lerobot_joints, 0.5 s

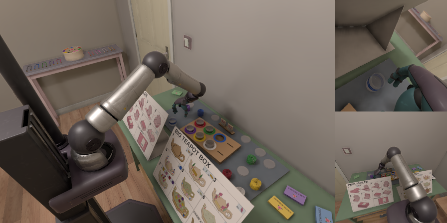R joints -12 66 0 65 42 63 -123, 578 224 102, 0 0 -100, -36 93 0, 59, tips 15 10 124, 24 84 126, 6 84 125, -10 40 66, -22 40 59. Torso joints 779. Base. Camera 113 -509 816, 36 70 -62, 86 -50 -7
{"j1.pos": -12.4, "j2.pos": 65.5, "j3.pos": -0.4, "j4.pos": 65.3, "j5.pos": 42.1, "j6.pos": 63.3, "j7.pos": -123.4, "grip.pos": 61, "thumb_x.pos": 14.6, "thumb_y.pos": 10.1, "thumb_z.pos": 124.3, "index_x.pos": 23.9, "index_y.pos": 83.9, "index_z.pos": 125.6, "middle_x.pos": 6.2, "middle_y.pos": 83.7, "middle_z.pos": 125.0, "ring_x.pos": -9.7, "ring_y.pos": 40.4, "ring_z.pos": 65.6, "little_x.pos": -21.7, "little_y.pos": 39.5, "little_z.pos": 59.3, "t1.pos": 778.7, "forward.pos": 0.0, "left.pos": 0.0, "turn_left.pos": 0.0}

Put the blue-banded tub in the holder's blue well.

{"j1.pos": -15.9, "j2.pos": 65.4, "j3.pos": 1.5, "j4.pos": 70.8, "j5.pos": 42.6, "j6.pos": 58.1, "j7.pos": -125.8, "grip.pos": 62, "thumb_x.pos": 14.6, "thumb_y.pos": 9.9, "thumb_z.pos": 124.3, "index_x.pos": 23.2, "index_y.pos": 84.4, "index_z.pos": 125.6, "middle_x.pos": 6.1, "middle_y.pos": 83.9, "middle_z.pos": 125.0, "ring_x.pos": -9.7, "ring_y.pos": 40.4, "ring_z.pos": 64.8, "little_x.pos": -21.5, "little_y.pos": 39.6, "little_z.pos": 59.4, "t1.pos": 778.2, "forward.pos": -0.1, "left.pos": 0.0, "turn_left.pos": 0.0}
